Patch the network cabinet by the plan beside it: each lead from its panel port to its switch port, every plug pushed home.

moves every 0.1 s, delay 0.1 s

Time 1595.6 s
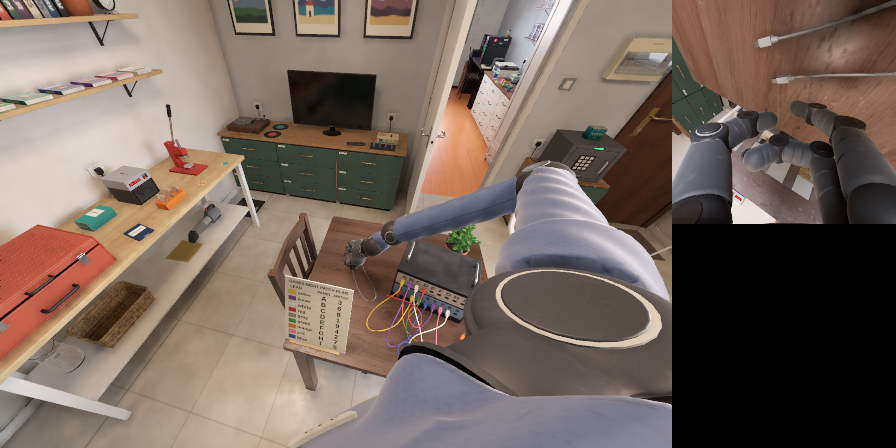C543 R511726430467582546501549413000t500480669i515516678m485475619e625584376

R499501507514482480500
R502502506514483479500
R502501507514484478500
R504502506513486477500
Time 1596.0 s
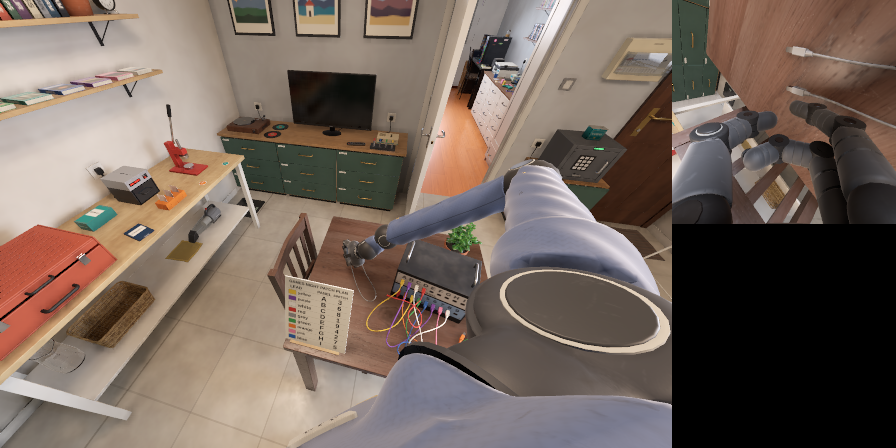C543 R512727433477580555538560429000t500480669i515516678m485475619e619586380

R504502506512487476500
R506502507512487475500e475504514
R508502508511488475500e473503515
R510502508509489474500
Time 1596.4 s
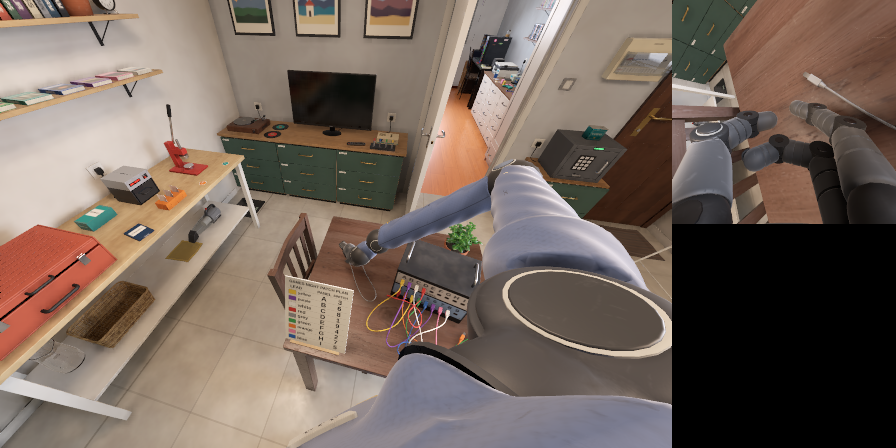C543 R515728437491575566570551451000t500480669i515516678m485475619e610587385

R513504508508491473500
R518507509507493474500
R521512509505496483500
R522514506503498492500
